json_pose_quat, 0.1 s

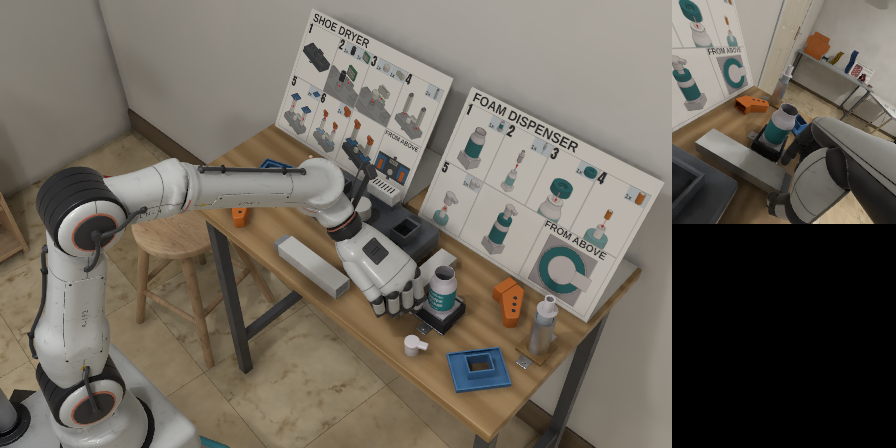R 595 -230 838, 17 0 -99, 0 -100 0, 31, tips 21 30 176, 22 103 178, 9 62 105, -14 57 94, -31 55 85. Base. Camera -96 -792 1966, 48 50 -72, 70 -72 -3
{"arm": {"position": [0.595, -0.230, 0.838], "rotation": [0.000, -0.997, -0.002, -0.083], "gripper": 0.031, "thumb": [0.021, 0.030, 0.176], "index": [0.022, 0.103, 0.178], "middle": [0.009, 0.062, 0.105], "ring": [-0.014, 0.057, 0.094], "little": [-0.031, 0.055, 0.085]}, "base": [0.000, 0.000, 0.000]}

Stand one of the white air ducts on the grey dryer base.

{"arm": {"position": [0.594, -0.230, 0.826], "rotation": [-0.001, -0.996, -0.002, -0.084], "thumb": [0.022, 0.030, 0.176], "little": [-0.030, 0.055, 0.085]}}
